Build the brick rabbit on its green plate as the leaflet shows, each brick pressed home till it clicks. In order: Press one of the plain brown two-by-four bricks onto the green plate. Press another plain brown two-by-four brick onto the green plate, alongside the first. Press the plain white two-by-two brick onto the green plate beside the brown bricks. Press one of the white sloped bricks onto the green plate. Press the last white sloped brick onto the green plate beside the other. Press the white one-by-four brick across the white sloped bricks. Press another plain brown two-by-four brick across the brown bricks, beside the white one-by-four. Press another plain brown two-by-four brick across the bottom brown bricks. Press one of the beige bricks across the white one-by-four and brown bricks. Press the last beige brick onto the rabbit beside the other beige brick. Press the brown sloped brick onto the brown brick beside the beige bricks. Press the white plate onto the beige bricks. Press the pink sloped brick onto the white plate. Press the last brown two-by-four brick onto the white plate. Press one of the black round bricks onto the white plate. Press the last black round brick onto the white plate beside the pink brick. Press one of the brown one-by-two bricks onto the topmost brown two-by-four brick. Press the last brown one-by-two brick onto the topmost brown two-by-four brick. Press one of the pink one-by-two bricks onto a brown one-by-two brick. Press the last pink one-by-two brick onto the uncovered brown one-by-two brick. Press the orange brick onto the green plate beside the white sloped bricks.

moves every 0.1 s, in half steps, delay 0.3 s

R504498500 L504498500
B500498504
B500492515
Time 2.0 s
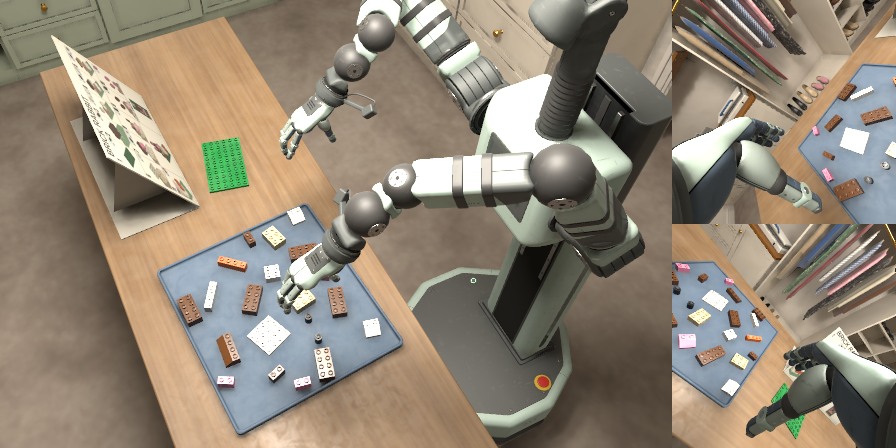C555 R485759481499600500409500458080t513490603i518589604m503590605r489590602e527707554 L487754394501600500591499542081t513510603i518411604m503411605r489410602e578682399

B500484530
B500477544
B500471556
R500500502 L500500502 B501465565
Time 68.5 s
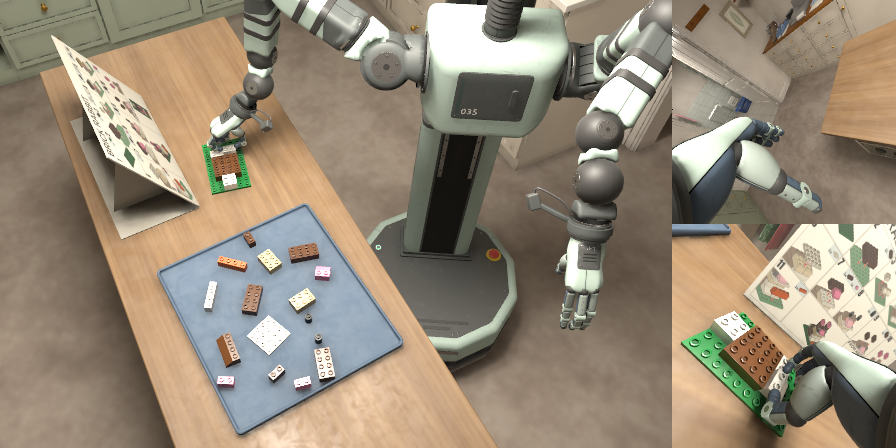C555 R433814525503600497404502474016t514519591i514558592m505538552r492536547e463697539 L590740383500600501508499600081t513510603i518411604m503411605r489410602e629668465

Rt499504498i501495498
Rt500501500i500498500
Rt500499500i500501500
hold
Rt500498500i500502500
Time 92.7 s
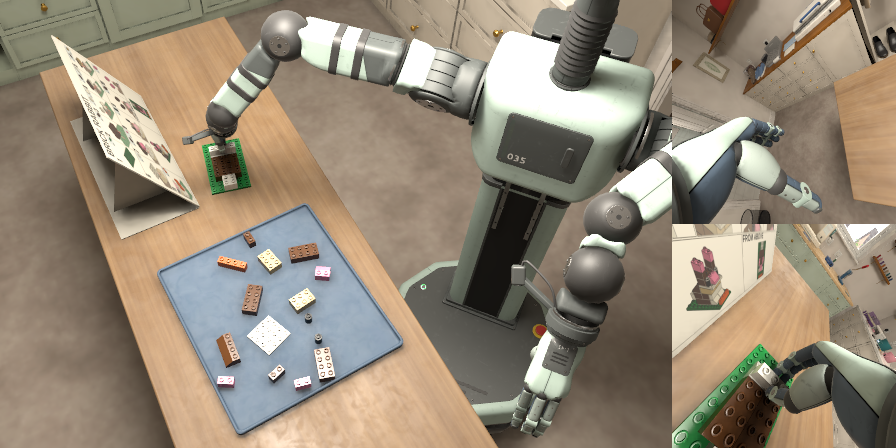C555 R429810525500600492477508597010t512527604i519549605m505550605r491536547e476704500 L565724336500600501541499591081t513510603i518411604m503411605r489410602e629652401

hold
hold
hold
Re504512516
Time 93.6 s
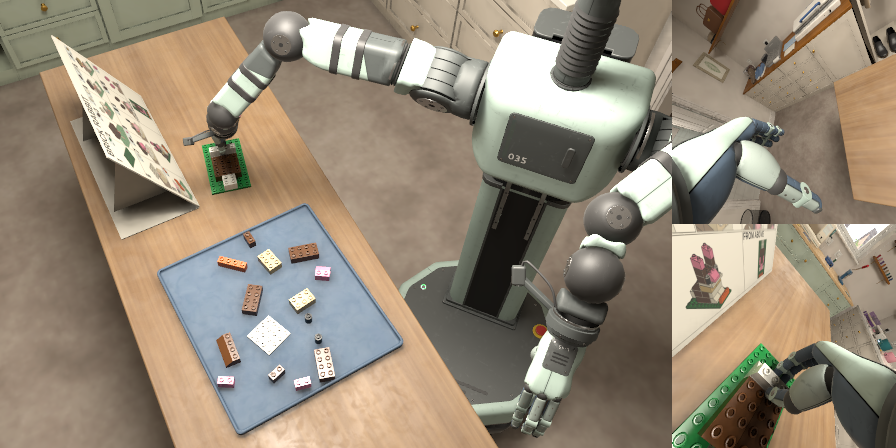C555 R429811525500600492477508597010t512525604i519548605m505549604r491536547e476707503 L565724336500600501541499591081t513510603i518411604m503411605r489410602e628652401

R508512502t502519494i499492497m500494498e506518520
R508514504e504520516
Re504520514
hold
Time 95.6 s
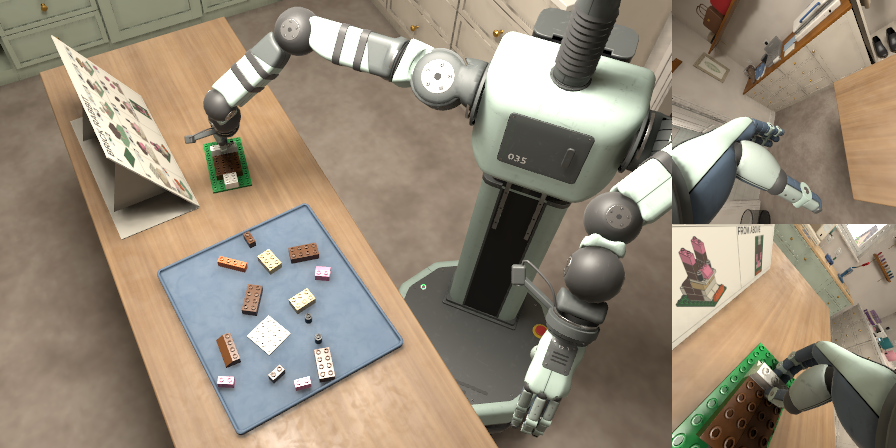C555 R429811525500600491477509597010t513525604i519547605m505548604r491536547e480714515 L565724336500600501541499591081t513510603i518411604m503411605r489410602e628652400

hold
R504498496t500499500i500501500m500501500
Ri500501500m500501500
R504492500t500496500i500505500m500504500
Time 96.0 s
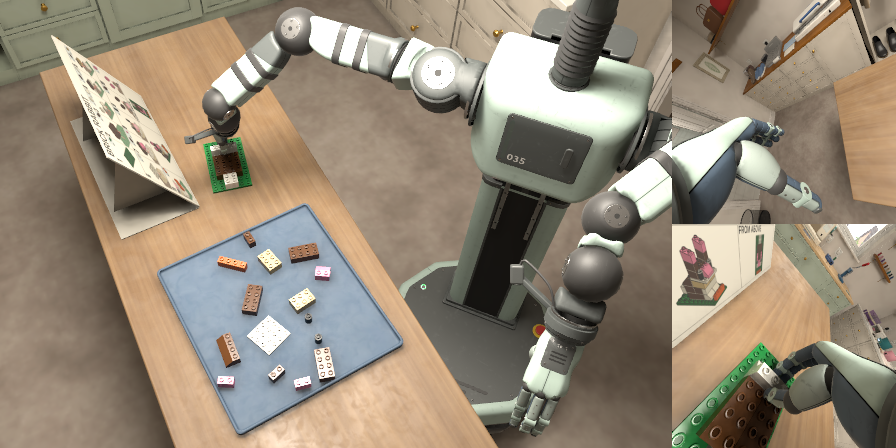C555 R429810525501600491477509597013t513523605i520548605m505549604r491536547e481714516 L564724337501600501541499591081t513510603i518411604m503411605r489410602e628653401

R502476502t500493500i500512500m500511501r500499504e506500512 Le496500500
R504462490498488498500t500490500i500514500m500514501
R512454468498468498500t500489500i500514500m500514501r500500505
R517456444500450500500t500489500i500512500m500513500r500499505
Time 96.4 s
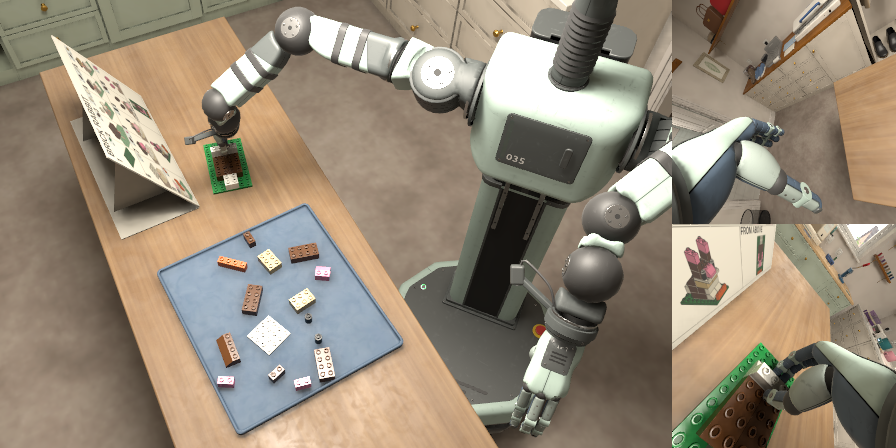C555 R429810524501600491476509597016t513522605i520550605m505551604r491536547e481714516 L564724336500600501541499591081t513510603i518411604m503411605r489410602e629653400

R521468422498436502500t500489500i500512500m500512500
R523482408498428502500t500488500i500512500m500512500r500499503
R525490404498426502500t500488500i500512500m500512500
R525496404498428500500t500488499i500510500m500512500
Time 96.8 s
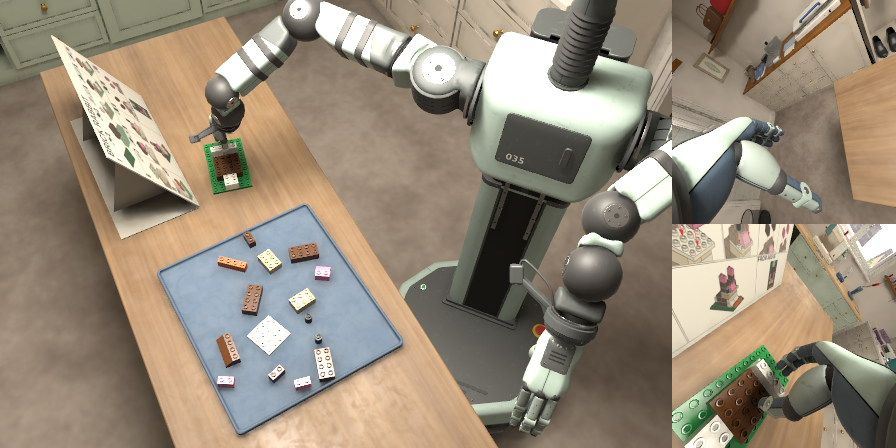C555 R431802518503600491458509590044t512510605i520567605m505567605r491535552e485710523 L564724337501600501541499591081t513510603i518411604m503411605r489410602e629652401

R525498402498428500500t500491499i500507501m500510500
R525500404496428502500t500496499
R527500404496426502500i500503500
R527500404498426502500
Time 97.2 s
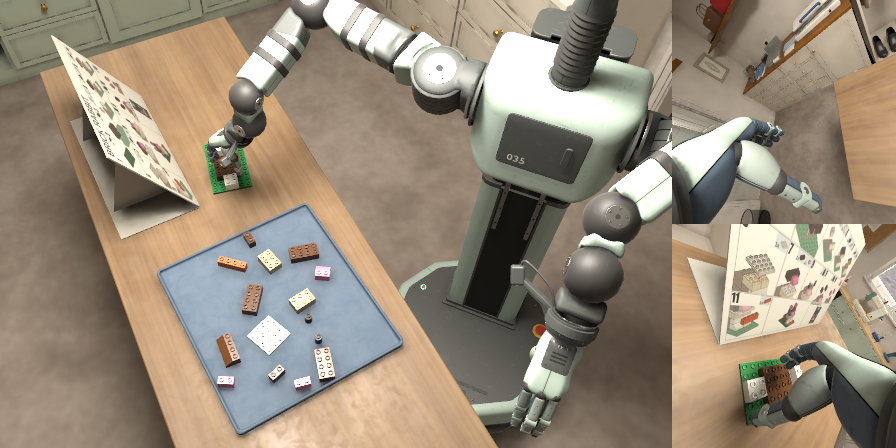C555 R436799498506600492418509556073t512496605i520581605m505581605r491534555e489708528 L564724336500600501541499591081t513510603i518411604m503411605r489410602e629652401

R527502402498426504500
R525502404498426504500
R525502406498426504500
R525502404498426504500
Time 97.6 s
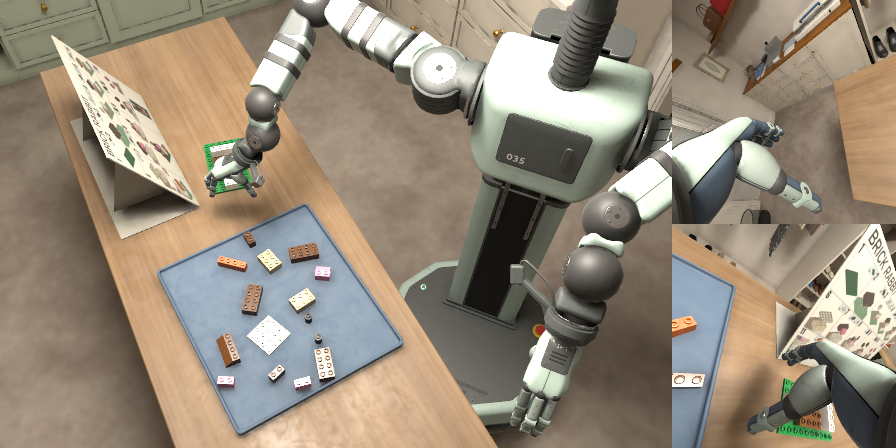C555 R441799478508600495401508507080t512492604i520587605m506587605r491534555e489708528 L564724337500600501541499591081t513510603i518411604m503411605r489410602e629652401

R525502404498428504500
R525504404498428504500
R525504404500426504500
R525506406500426506500
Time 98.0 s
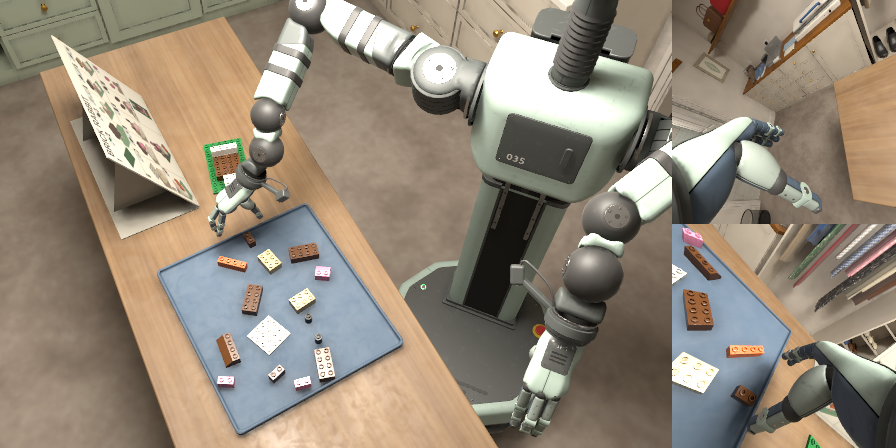C555 R446800458507600498411505455080t512492604i520587605m506588605r491534555e487710525 L564724336500600501541499591081t513510603i518411604m503411605r489410602e629652401

R525508408498430506500
R523512418498438506500
R521516430500448504500
R515518448500462504500
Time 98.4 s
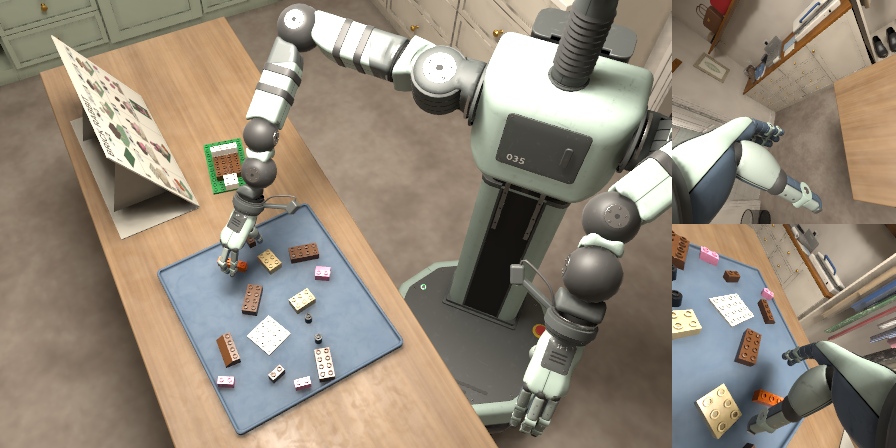C555 R451801437504600500446502416080t512492604i520587605m506588605r491534555e481714516 L564724336500600501541499591081t513510603i518411604m503411605r489410602e629652401

R510522470500478502500
R506518490
R504510500
hold
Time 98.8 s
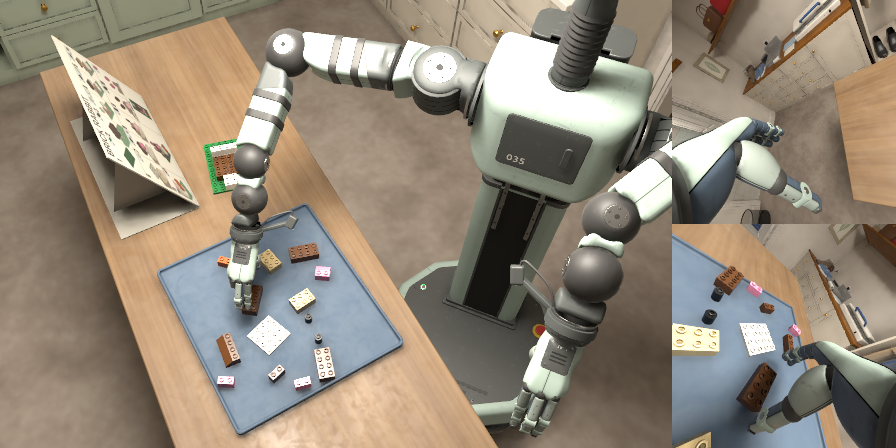C555 R455804422500600500481501402080t512492604i520587605m506588605r491534555e476719504 L564724336500600501541499591081t513510603i518411604m503411605r489410602e629652401

hold
hold
hold
hold
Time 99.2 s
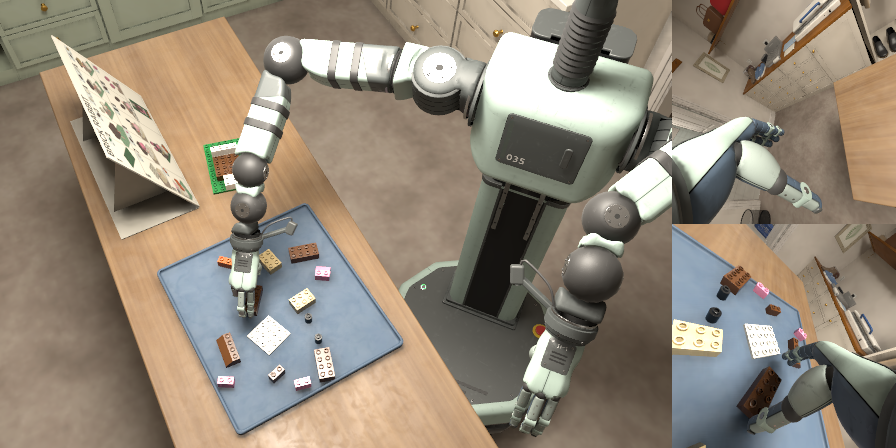C555 R455807421500600500484500401080t512492604i520587605m506588605r491534555e476720502 L564724337500600501541499591081t513510603i518411604m503411605r489410602e629652401

hold
R502504502498498500500t500507501i500497500m500497500
R500510506t500508501i500496500m500495500
R498520508500498500500i500496500
R498524506500498500500t500505500i500495500m500495500
R500522504t500504500i500495500m500495500
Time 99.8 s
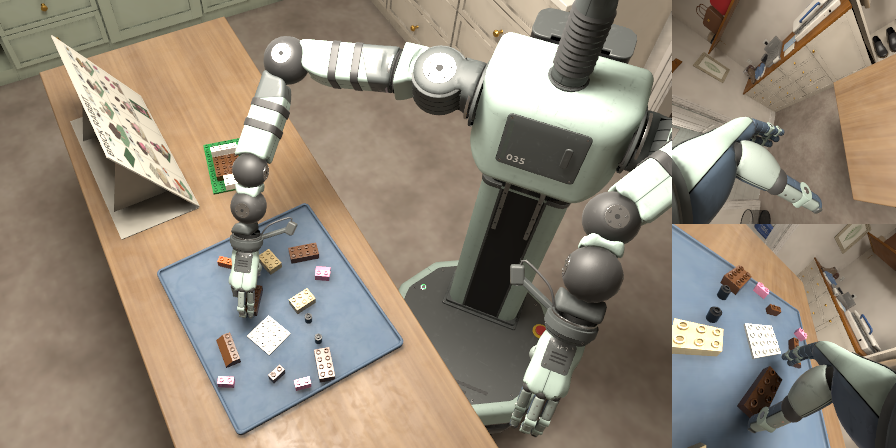C555 R455808421500600500485500401078t512495604i520585606m505586605r491534555e476720502 L564724336500600501541499591081t513510603i518411604m503411605r489410602e629652401

R502516502t500504500i500495500m500495500
Rt500504500i500495500m500495500
Rt500505500i500495500m500495500
Rt500499500i500499500m500495500
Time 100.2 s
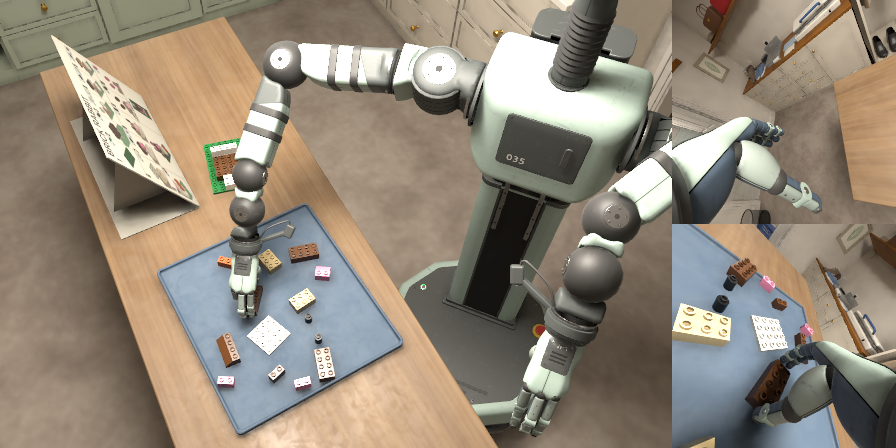C555 R454813422501600500486500401065t512502605i520579605m505580605r491534555e475722500 L564724336500600501541499591081t513510603i518411604m503411605r489410602e629652401

Rt501506500i500497500m500497500
Rt501521499i499491500m500492499r500500498
Rt502535495i499484500m500486498
R502496502t502538493i499482499m499483497r500500497
R502482502t503537492i499480499m499481497
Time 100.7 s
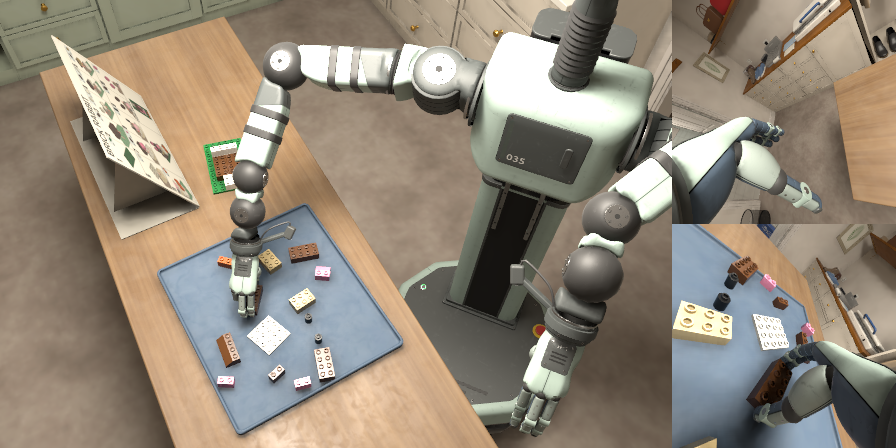C555 R454813422500600500486500401061t512502604i520576605m505576605r491534555e475722500 L564724336500600501541499591081t513510603i518411604m503411605r489410602e629652401

R502466506500502500500r500500498
R496452526500512500500r500500498
R491446556500524500500r500500498
R485454590500536500500
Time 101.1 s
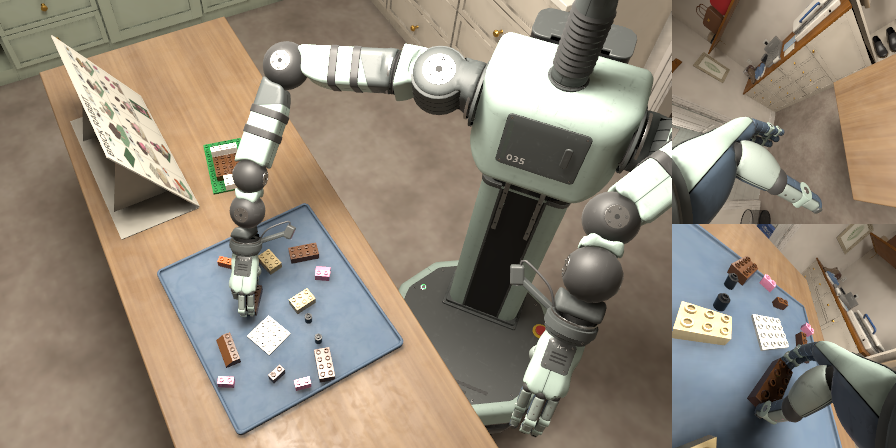C555 R454812422500600500486500401057t512505605i520576605m505576605r491534552e475722501 L564724336500600501541499591081t513510603i518411604m503411605r489410602e629652401

R479468614500542500500r500501498e541460582
R475482628500546500500e543460576
R473488630500546500500e547460570
R473494628500546500500r500501498e545466558
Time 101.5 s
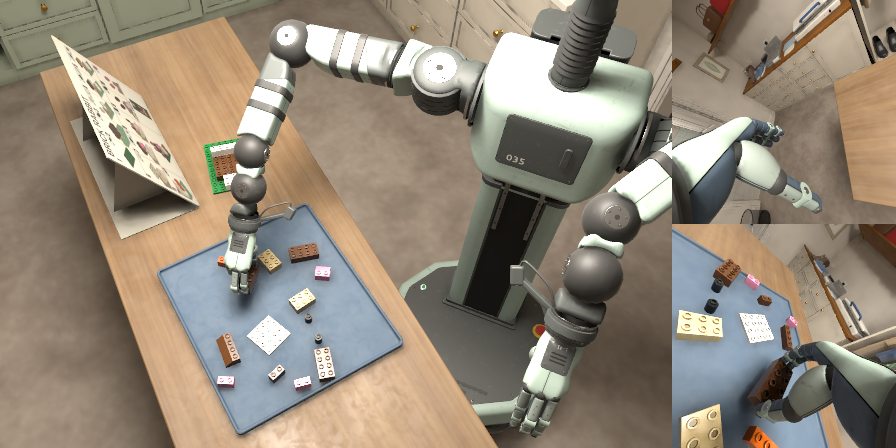C555 R452803432500600500471500404057t513506605i520576605m505576605r491534550e479716512 L564724336500600501541499591081t513510603i518411604m503411605r489410602e629652401

R473496628500546500500
R473496630500546502500
R475496630500546502500
R475496630500546500500
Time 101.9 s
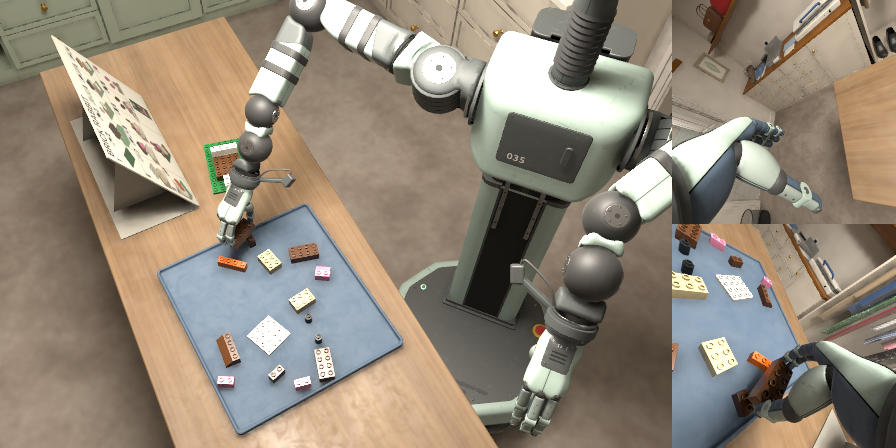C555 R446800459501600500441500419057t513506605i520576605m505576605r491535549e489708528 L564724337500600501541499591081t513510603i518411604m503411605r489410602e629652400

R473498630500546500500
R475502624500544500500
R477506614500540500500
R481512596502532500500
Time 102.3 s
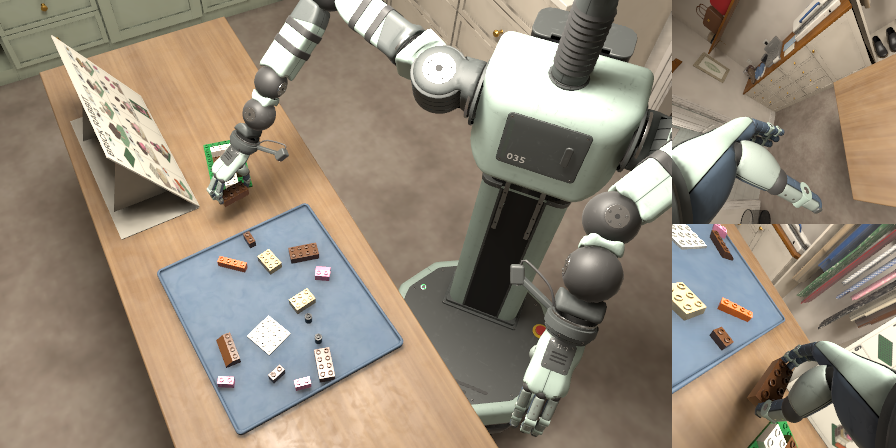C555 R439800486500600499418500443057t513506605i520576605m505576605r491536547e498703537 L564724337500600501541499591081t513510603i518411604m503411605r489410602e629652400

R487516576502524502500
R492520546500514502500
R498520522
R500512506500502500500t502536491
